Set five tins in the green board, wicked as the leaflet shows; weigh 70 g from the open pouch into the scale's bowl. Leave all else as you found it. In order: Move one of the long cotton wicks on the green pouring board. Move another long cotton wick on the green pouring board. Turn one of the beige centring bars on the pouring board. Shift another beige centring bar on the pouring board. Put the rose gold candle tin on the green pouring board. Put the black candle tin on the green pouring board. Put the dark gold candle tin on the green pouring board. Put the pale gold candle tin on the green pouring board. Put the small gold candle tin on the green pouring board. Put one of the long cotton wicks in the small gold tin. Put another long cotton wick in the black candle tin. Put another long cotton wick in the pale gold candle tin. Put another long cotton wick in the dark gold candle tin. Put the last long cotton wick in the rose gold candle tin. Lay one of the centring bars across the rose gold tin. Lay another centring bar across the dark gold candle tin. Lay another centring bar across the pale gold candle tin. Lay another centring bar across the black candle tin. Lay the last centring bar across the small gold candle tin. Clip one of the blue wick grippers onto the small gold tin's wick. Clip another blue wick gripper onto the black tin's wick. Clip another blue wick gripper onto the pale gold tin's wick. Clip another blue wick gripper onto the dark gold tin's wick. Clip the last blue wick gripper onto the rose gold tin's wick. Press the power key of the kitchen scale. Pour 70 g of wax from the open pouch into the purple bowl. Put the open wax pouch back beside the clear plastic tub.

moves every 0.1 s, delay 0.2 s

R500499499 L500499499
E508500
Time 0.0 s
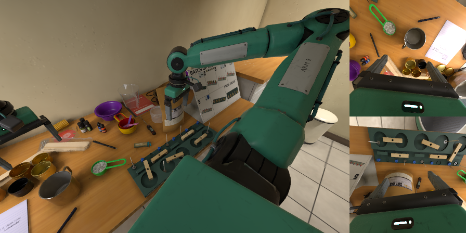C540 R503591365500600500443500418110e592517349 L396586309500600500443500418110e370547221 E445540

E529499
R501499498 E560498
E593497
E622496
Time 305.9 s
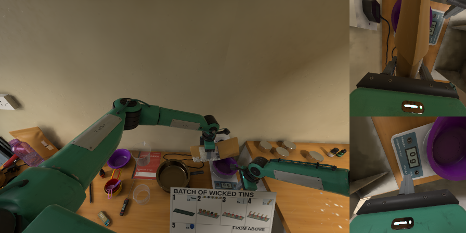C538 R585690334486599502515500599000e637577274 L546660368510599499493500400058e454575349 E518538

hold
hold
hold
hold
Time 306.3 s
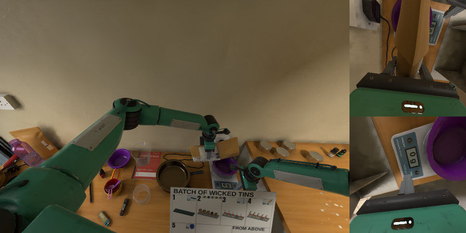C538 R585690334486599502515500599000e637577274 L546660368510599499493500400058e454575349 E518538

hold
hold
hold
hold
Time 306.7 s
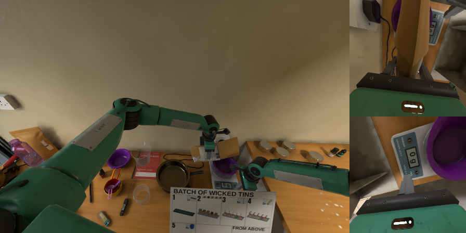C538 R585690334486599502515500599000e637577274 L546660368510599500493500400059e454575348 E518538

hold
hold
hold
hold
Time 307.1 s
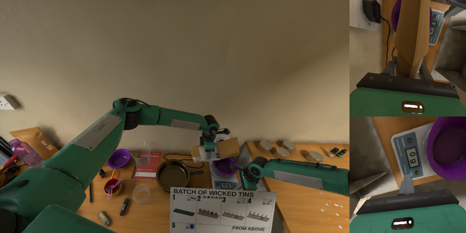C538 R585690334486599502515500599000e637577274 L546660368510599500493500400059e453575348 E518538

hold
hold
hold
hold
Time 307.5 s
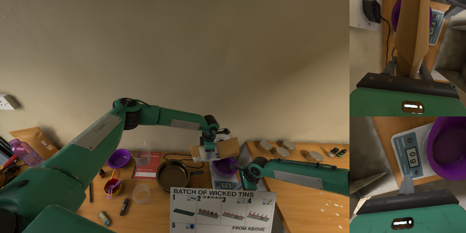C538 R585690334486599502515500599000e637577274 L546660368510599500493500400059e453575348 E518538

hold
hold
hold
hold
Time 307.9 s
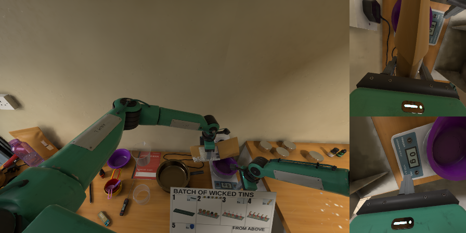C538 R585690334486599502515500599000e637577274 L546660368510599500493500400059e453575348 E518538

hold
hold
hold
hold
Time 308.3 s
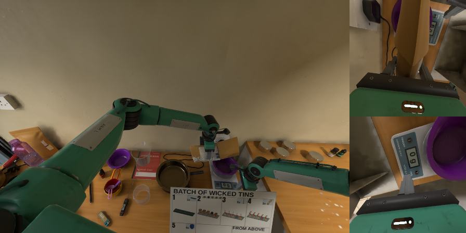C538 R585690334486599502515500599000e637577274 L546660368510599500493500400059e453575348 E518538

hold
hold
hold
hold
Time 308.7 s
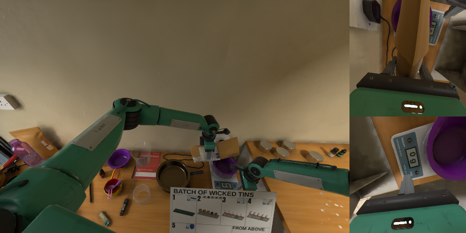C538 R585690334486599502515500599000e637577274 L546660368510599500493500400059e453575348 E518538

hold
hold
hold
hold
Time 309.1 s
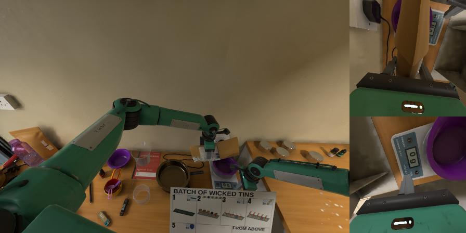C538 R585690334486599502515500599000e637577274 L546660368510599500493500400059e453575348 E518538

hold
hold
hold
hold
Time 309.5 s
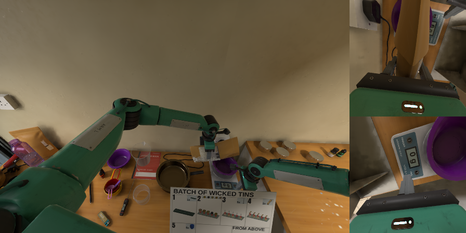C538 R585690334486599502515500599000e637577274 L546660368510599500493500400059e453575348 E518538

hold
hold
hold
hold
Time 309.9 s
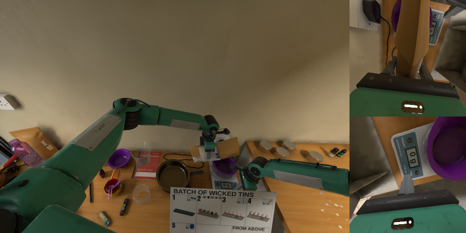C538 R585690334486599502515500599000e637577274 L546660368510599500493500400059e453575348 E518538

hold
hold
hold
hold
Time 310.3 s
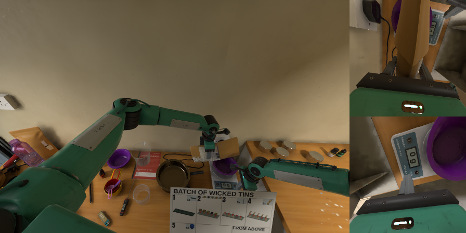C538 R585690334486599502515500599000e637577274 L546660368510599500493500400059e453575348 E518538

hold
hold
hold
hold
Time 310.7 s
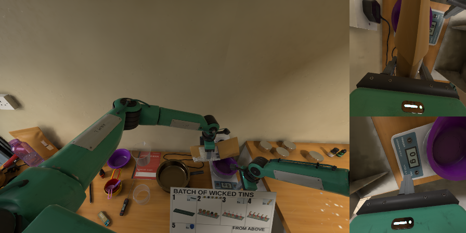C538 R585690334486599502515500599000e637577274 L546660368510599500493500400059e453575348 E518538

hold
hold
hold
hold
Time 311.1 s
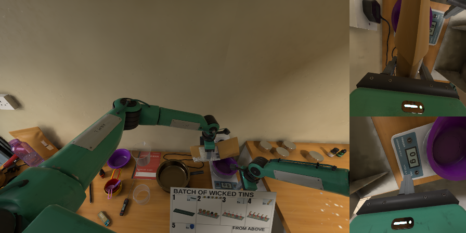C538 R585690334486599502515500599000e637577274 L546660368510599500493500400059e453575348 E518538

hold
hold
hold
hold
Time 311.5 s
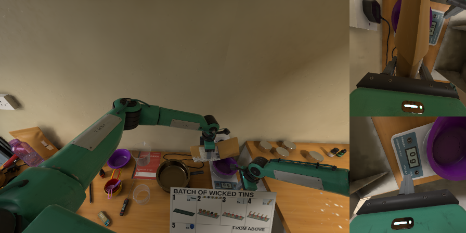C538 R585690334486599502515500599000e637577274 L546660368510599500493500400059e453575348 E518538

hold
hold
hold
hold
